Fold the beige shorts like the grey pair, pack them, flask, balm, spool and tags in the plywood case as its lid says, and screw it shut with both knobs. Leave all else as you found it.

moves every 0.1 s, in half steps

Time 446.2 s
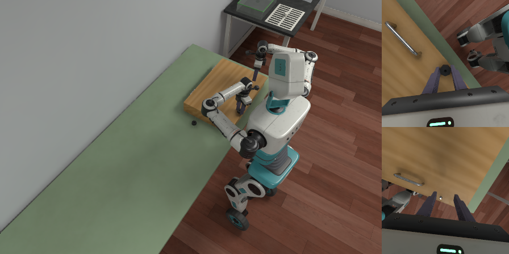C554 R614864618500600500532500595056e686808601 L583879553500600500543500410034e526808503

L500500500500578500500
L500500500500578500500
L500500500500578500500
L500500500500578500500
L500500500500578500500
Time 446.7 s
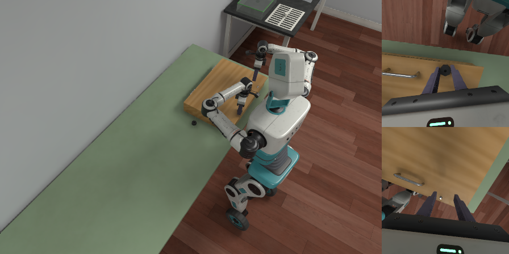C554 R614864618500600500532500595056e686808601 L583879553500600500463500407034e526808503

L500500500500578500500
L500500500500576500500
L500500500500576500500
L500500500500578500500
L500500500500578500500
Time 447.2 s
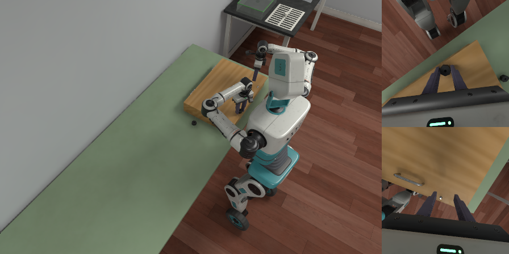C554 R614864618500600500532500595056e686808601 L583879553500600500410500457034e526809503

L500500500500578500500
L500500500500578500500
L500500500500578500500
L500500500500578500500
L500500500500562500500
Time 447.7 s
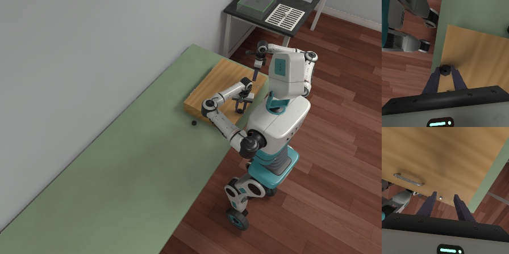C554 R614864618500600500532500595056e686808601 L582879553500600500403500523034e526809503

L500500500500530500500
L500500500500508500500
hold
hold
L500500500500500500518
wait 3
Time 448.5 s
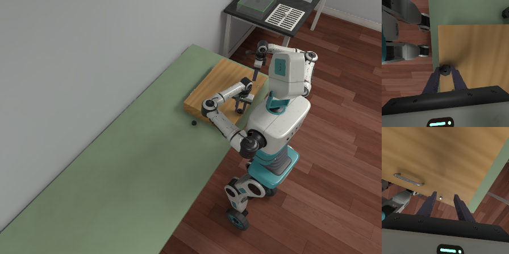C554 R614864618500600500532500595056e686808601 L582879553500600500410500543034e526809503

hold
hold
hold
hold
L500500500500478500500
L500500500500430500500
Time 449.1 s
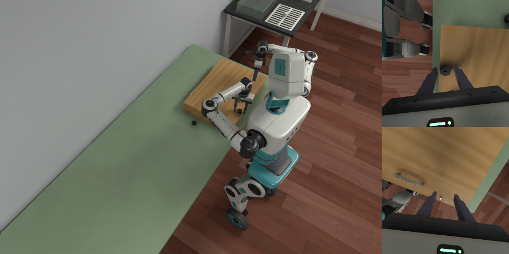C554 R614864618500600500532500595056e686808601 L582879553500600500404500529052e526809503

L500500500500396500500
L500500500500386500500
L500500500500384500500
L500500500500382500500
L501500502500382500500
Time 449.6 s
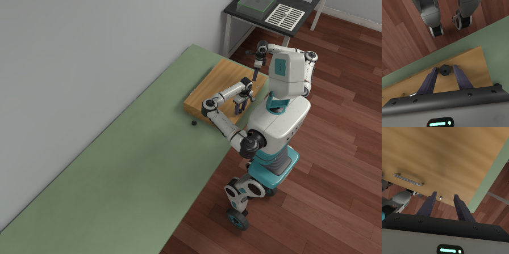C554 R614864618500600500532500595056e686808601 L582879553500600500431500428052e526808503

L501500502499384498500
L500500500499384498500
L499500498500384500500
L502500499500384500500
L502500499500384500500
